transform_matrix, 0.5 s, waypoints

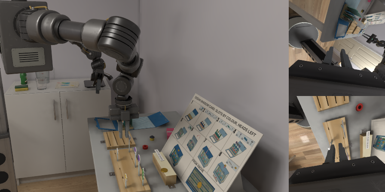R 339 -411 127, 0 1 -100, 97 -24 0, 13. L 444 191 140, -30 -77 -56, 4 -60 80, 24. Base. Camera -68 -1323 602, 46 84 -30, 88 -48 1
right matrix: 0.238 0.971 -0.002 0.339 0.971 -0.238 0.006 -0.411 0.005 -0.004 -1.000 0.127; gripper: 0.013
left matrix: 0.953 0.041 -0.301 0.444 -0.218 -0.596 -0.773 0.191 -0.211 0.802 -0.559 0.140; gripper: 0.024
base: 0.000 0.000 0.000

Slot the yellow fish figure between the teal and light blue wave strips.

right matrix: 0.246 0.969 -0.003 0.274 0.969 -0.246 0.004 -0.568 0.003 -0.004 -1.000 0.107
left matrix: 0.953 0.041 -0.301 0.444 -0.218 -0.597 -0.772 0.191 -0.211 0.801 -0.560 0.140
